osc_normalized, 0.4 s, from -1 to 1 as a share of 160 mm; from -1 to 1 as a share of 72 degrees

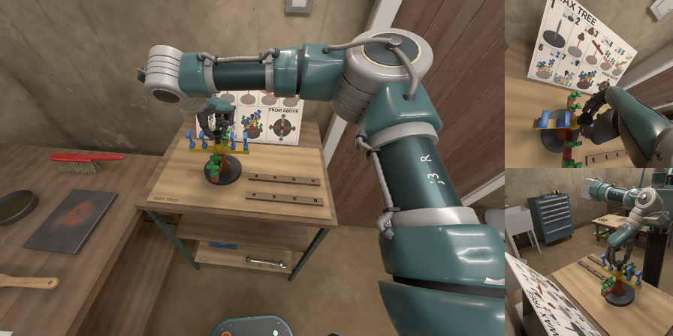R 569 63 1040, 0 0 -100, 81 -58 0, 21, tips 15 28 124, 25 64 125, 6 65 125, -9 40 61, -21 40 55. Camera 133 -6 1374, 66 -5 -75, -8 -100 0

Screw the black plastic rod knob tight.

[0.002, -0.002, 0.004, 0.000, -0.003, 0.193, 0.45, -0.005, -0.081, 0.017, 0.011, 0.058, 0.013, 0.000, 0.058, 0.015, -0.003, 0.000, 0.009, -0.003, -0.002, 0.014]
